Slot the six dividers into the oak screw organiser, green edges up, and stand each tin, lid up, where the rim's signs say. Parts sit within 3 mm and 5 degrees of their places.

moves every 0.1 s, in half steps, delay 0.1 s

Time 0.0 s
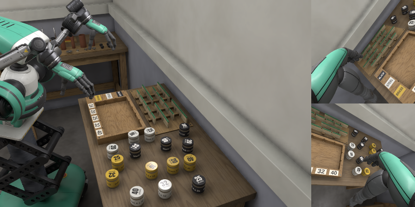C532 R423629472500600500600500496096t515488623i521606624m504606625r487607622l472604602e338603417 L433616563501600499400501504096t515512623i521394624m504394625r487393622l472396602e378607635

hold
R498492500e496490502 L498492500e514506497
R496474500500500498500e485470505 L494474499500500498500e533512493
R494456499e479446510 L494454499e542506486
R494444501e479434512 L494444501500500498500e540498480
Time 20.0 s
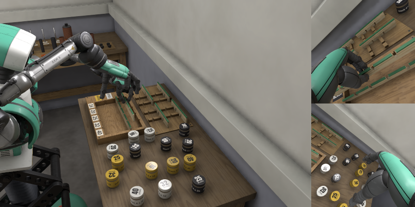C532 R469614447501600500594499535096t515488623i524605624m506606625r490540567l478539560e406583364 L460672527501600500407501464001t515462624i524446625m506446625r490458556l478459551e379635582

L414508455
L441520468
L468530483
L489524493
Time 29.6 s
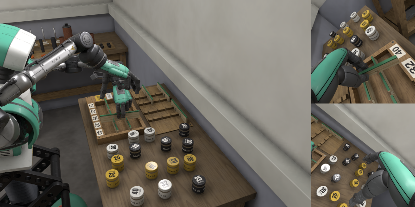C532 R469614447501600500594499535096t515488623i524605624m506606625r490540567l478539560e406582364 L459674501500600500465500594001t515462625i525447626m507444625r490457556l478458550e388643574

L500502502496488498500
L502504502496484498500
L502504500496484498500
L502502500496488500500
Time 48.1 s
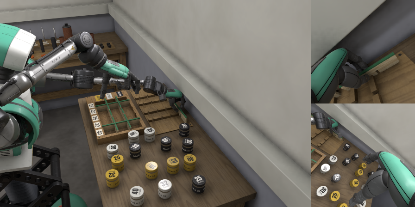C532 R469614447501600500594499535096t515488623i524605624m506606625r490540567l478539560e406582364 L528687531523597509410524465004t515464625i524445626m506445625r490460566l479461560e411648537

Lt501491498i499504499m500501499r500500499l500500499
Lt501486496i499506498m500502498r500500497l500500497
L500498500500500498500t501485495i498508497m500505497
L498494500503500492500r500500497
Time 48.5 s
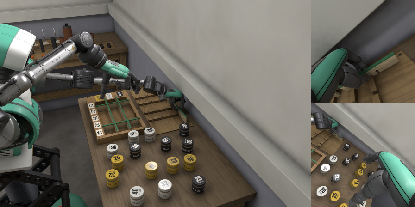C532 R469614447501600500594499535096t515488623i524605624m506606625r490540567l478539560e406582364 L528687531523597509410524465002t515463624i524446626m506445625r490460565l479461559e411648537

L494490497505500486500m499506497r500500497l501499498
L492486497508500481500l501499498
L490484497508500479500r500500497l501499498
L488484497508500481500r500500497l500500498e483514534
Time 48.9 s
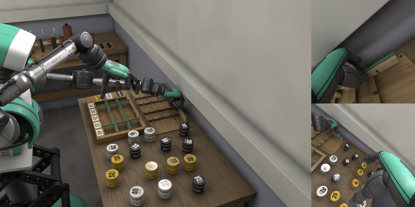C532 R469614447501600500594499535096t515488623i524605624m506606625r490540567l478539560e406582364 L528685531531594512412533466001t515462624i523446626m506446625r490460561l479460556e409651542

L484484494506500484500
L471484489t502487496r500499497l500500498
L456482482500502502500
L440466478494500518500
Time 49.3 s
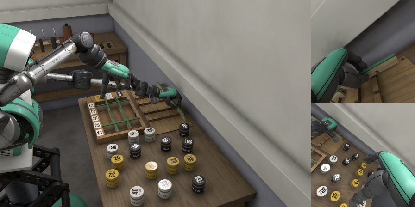C532 R469614447501600500594499535096t515488623i524605624m506606625r490540567l478539560e406583364 L525682530541590516416544468001t515462624i523446626m506445625r490460559l479460553e405654549

L432452475489502529500r499499499l500499498
L428454477491516529500
L426468481496534524500e469486553
L421484486498552516500r500498499
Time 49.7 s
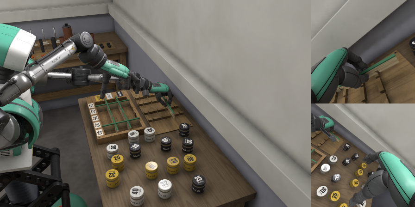C532 R469614447501600500594499535096t515488623i524605624m506606625r490540567l478539560e406583364 L511674525528595510410530469001t515462624i523447625m506446625r490459557l478459551e402653555

L417492488501562510500
L413500487501568508500
L415498486501570508500
L415496486501570508500
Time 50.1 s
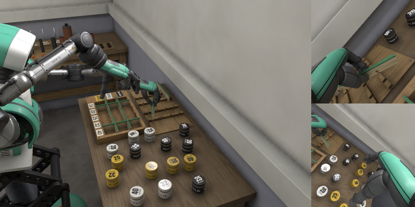C532 R469614447501600500594500535096t515488623i524605624m506606625r490540567l478539560e406582364 L495672522523597502403523507001t515462624i523447625m506446625r490457556l478459551e391653569

L415498486501570506500
L417498488501570506500
L417498488501570508500
L417496486501570508500
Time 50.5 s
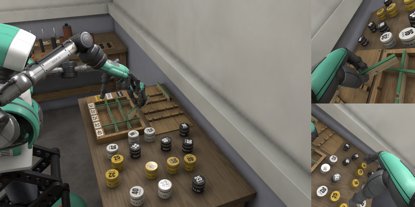C532 R469614447501600500594499535096t515488623i524605624m506606625r490540567l478539560e406582364 L478672519518598494416518551001t515462624i523447625m506446625r490457556l478459551e380653577

L419496486501568508500
L429498489499564508500
L441498490499558508500e500496502
L457504492499540506500
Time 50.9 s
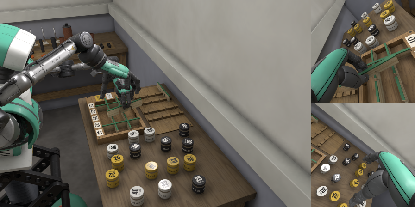C532 R469614447501600500594499535096t515488623i524605624m506606625r490540567l478539560e406582364 L461672517509599490447514584001t515462624i523447625m506446625r490457556l478459551e376653580

L470508495500522504500
L484508496500510502500
L494502499
hold
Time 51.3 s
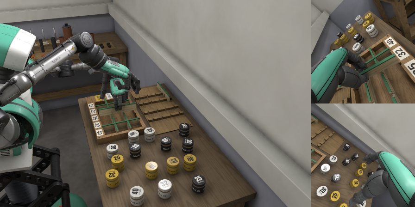C532 R469614447501600500594499535096t515488623i524605624m506606625r490540567l478539560e406583364 L454674515504599489464512592001t515462624i523447625m506446625r490457556l478459551e375653580

hold
hold
L500504498500496500500
L500508498502492502500
L500512498502492502500
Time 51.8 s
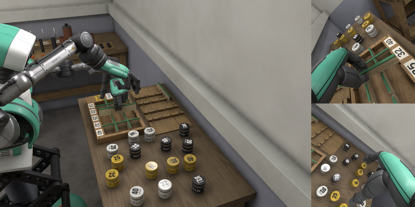C532 R469614447501600500594499535096t515488623i524605624m506606625r490540567l478539560e406583364 L454674515504599489464512592001t515462624i523447625m506446625r490457556l478459551e375653580

L500510498
L500512498500498500500
L500512500
L498512500
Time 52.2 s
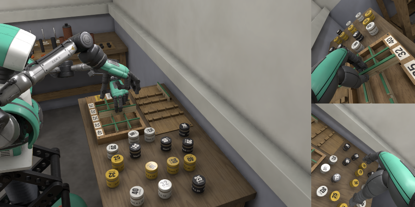C532 R469614447501600500594499535096t515488623i524605624m506606625r490540567l478539560e406583364 L454676515504599490460511591001t515462624i523447625m506446625r490457556l478459551e374654580

L498510500
L500510500
L500510500
L500510500
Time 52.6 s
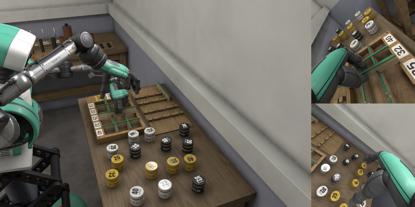C532 R469614447501600500594499535096t515488623i524605624m506606625r490540567l478539560e406583364 L454679515504599490460511591001t515462624i523447625m506446625r490457556l478459551e374655580

L500512500
L500512500
L500512500
L502510500
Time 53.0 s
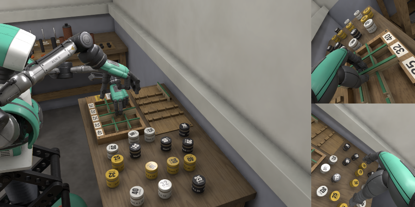C532 R469614447501600500594499535096t515488623i524605624m506606625r490540567l478539560e406583364 L454681515504599490460511591001t515463624i523447626m506446625r490457556l478459551e373656580

L502512500
L500510500
L500510500
L500512500m500505498
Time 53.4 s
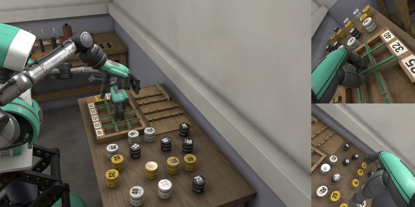C532 R469614447501600500594499535096t515488623i524605624m506606625r490540567l478539560e406583364 L454683515504599490460511591001t515463624i523447625m506446625r490457556l478459551e373656580

L502512500
L500512500
L500510500
hold
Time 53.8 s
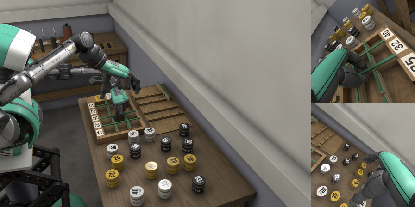C532 R469614447501600500594499535096t515488623i524605624m506606625r490540567l478539560e406583364 L454686515504599490460511591001t515462624i523447625m506445625r490457556l478459551e372657580

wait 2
Lt501490497i499506498m500504498
L500500500t500497499i500502499m500501499
Lt500501500i500499500m500499500
Lt500501500i500499500m500499500
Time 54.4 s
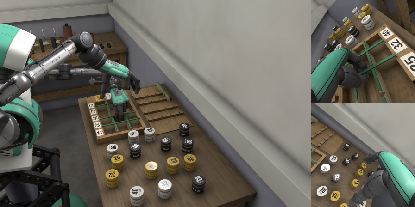C532 R469614447501600500594499535096t515488623i524605624m506606625r490540567l478539560e406583364 L454686515504599490460511591002t515463625i524446626m507445625r490457556l478459551e372658580

Lt500502500i499498500m500498500
Lt500502500i500497500m500497500
L500498500t500506500i500493500m500494500r500501501l500501501
L500494500t500508500i500490500m500492500r500501502l501503503
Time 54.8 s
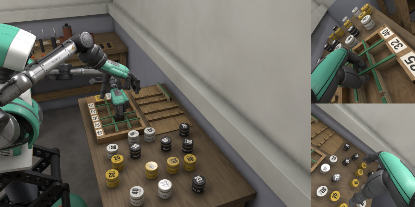C532 R469614447501600500594499535096t515488623i524605624m506606625r490540567l478539560e406583364 L454686515504599490460511591006t515465625i523444626m507443625r490457556l478459551e372658580

L500476500t500506500i500492500m500493500r500502506l500502505
L502456502500498500500r500501504
L512450519498488496500r500503504l500500503
L526458541497476494500r500502503l500499503
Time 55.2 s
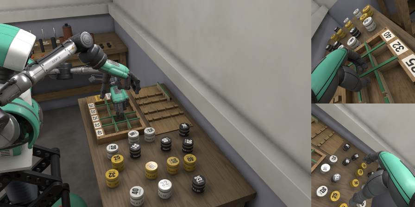C532 R469614447501600500594499535096t515488623i524605624m506606625r490540567l478539560e406583364 L454682515504599490460511591022t515472625i523435626m507435625r490459561l478461555e373656580

L542474562495460487500r500501503
L551490575494446483500r500500502l501500502
L556498584494438481500e454492520
L560498586494436479500r500499502l501500501e460492516
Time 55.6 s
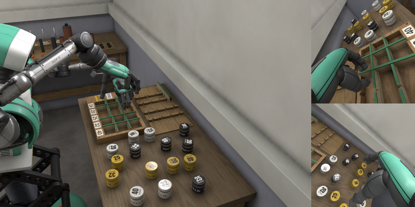C532 R469614447501600500594499535096t515488623i524605624m506606625r490540567l478539560e406583364 L462676526514598489439518577023t515472625i523434626m507434625r490461564l478460558e368654583

L562498588494436479500l500500501
L562500586492436479500
L564498589492436479500
L564498589494436479500
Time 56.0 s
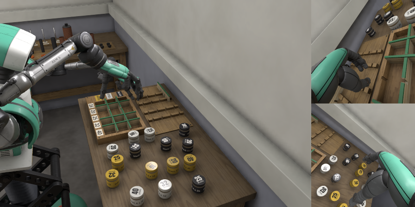C532 R469614447501600500594499535096t515488623i524605624m506606625r490540567l478539560e406583364 L475676544531595494415531543023t515472625i523434626m507434625r490460566l479461559e362654585

L564498589494436479500
L564500587494436479500
L559500576494436479500
L554500568494438479500
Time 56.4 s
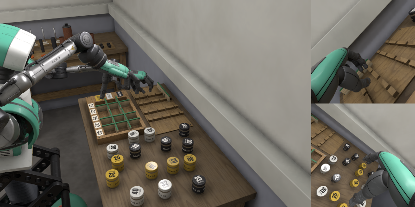C532 R469614447501600500594499535096t515488623i524605624m506606625r490540567l478539560e406583364 L489675562544590505410544502023t515472625i523434626m507434625r490460566l478461559e365658582

L556504562496452483500
L559510558499468490500
L554516543
L546520527
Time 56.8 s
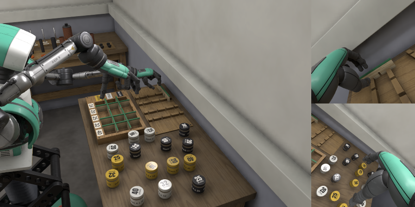C532 R469614447501600500594499535096t515488623i524605624m506606625r490540567l478539560e406582364 L500676576549585517420552471023t515472625i523434626m507434625r490460566l478461559e374665575

L527516511
hold
hold
hold
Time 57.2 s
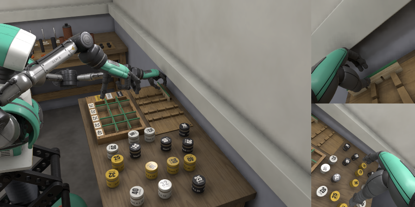C532 R469614447501600500594499535096t515488623i524605624m506606625r490540567l478539560e406582364 L507679579549585519421553470023t515472625i523434626m507434625r490460566l478461559e379665572

L500500500
L502502500
L507510507498498504500
L513520511495498510500
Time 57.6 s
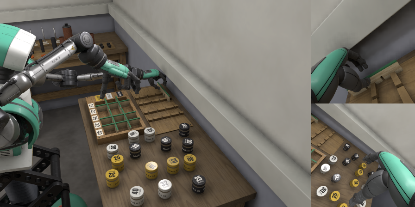C532 R469614447501600500594499535096t515488623i524605624m506606625r490540567l478539560e406582364 L507679579549585519421553470023t515472625i523434626m507434625r490460566l478461559e379665572

L513522511492498517500
L511520509492500521500
L507516507492500525500
L506514503492500525500t500496500i500503500m500502500
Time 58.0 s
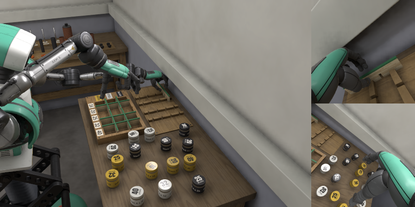C532 R469614447501600500594499535096t515488623i524605624m506606625r490540567l478539560e406582364 L509683581540590516416543467023t515472625i523434626m507434625r490460566l478461559e384662570

L504510500492500523500t500494500i500506500m500505500e531470489
L502508500492500521500
L502504502494500516500t500494500i500506500m500505500
L502504500495500510500t500495500i500506500m500505500
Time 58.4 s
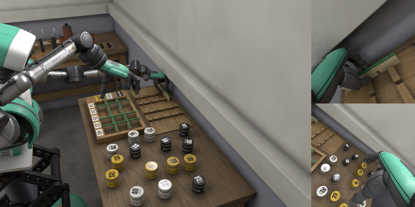C532 R469614447501600500594499535096t515488623i524605624m506606625r490540567l478539560e406582364 L509686581524596510410526465014t515468625i523439626m507438625r490460566l478461559e391656567

L500502500497500506500t500495500i500506500m500505500
Lt500495500i500506500m500505500
Lt500499499i500503499m500505500
Li500501499m500503500
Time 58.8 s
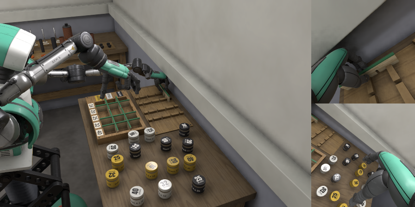C532 R469614447501600500594499535096t515488623i524605624m506606625r490540567l478539560e406582364 L509687581519598508409521464004t515463625i524445626m507444625r490460566l478461559e393655566

Lt501492498i499504499m499502499
Lt501486496i499506498m499502498r500500497l500500498
Lt502483495i498508497m499504497l501500497
Lt502485495m500505497r500500497
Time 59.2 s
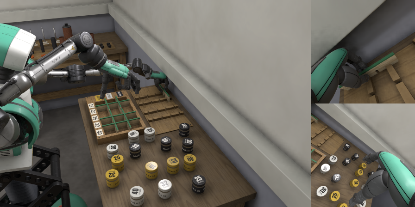C532 R469614447501600500594499535096t515488623i524605624m506606625r490540567l478539560e406582364 L509687581519598508409521464002t515462625i524446626m506445626r490460565l478461559e393655566

L500498500500500498500i498508497m500506497r500500497l501499498
L498496500503500492500r500500497l501500498
L494490499505500486500l500500498
L492486497508500481500r500500497l500500498
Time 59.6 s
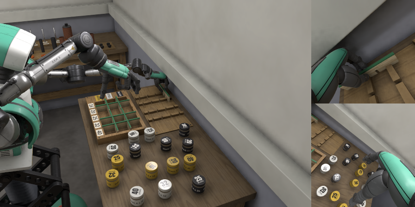C532 R469614447501600500594499535096t515488623i524605624m506606625r490540567l478539560e406582364 L509687581521597509409523464001t515462625i524446626m507445625r490460561l479460556e392656567

L492482497508500477500
L490482495508500479500t501486495r500499497l500499498
L484484494506500484500
L471486487
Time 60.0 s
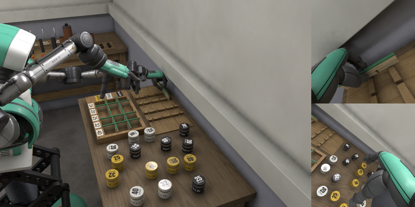C532 R469614447501600500594499535096t515488623i524605624m506606625r490540567l478539560e406582364 L508683581535593514414538466001t515462625i524446626m507445625r490460559l479460553e385660570

L456482482500500502500t502486495r499499499l500499498
L440464476494500518500
L432452471489502529500e483468527
L433454463491518529500r500499499e481464528
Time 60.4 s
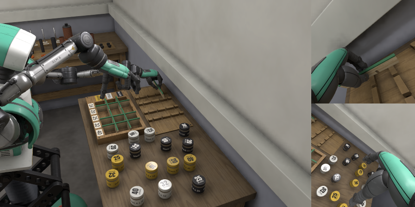C532 R469614447501600500594500535096t515488623i524605624m506606625r490540567l478539560e406582364 L500679578534593514414537466001t515462624i524446626m507445625r490459557l478459551e379661574

L436470454494534523500
L437486446498552516500
L436494437499562510500
L434498433499568506500
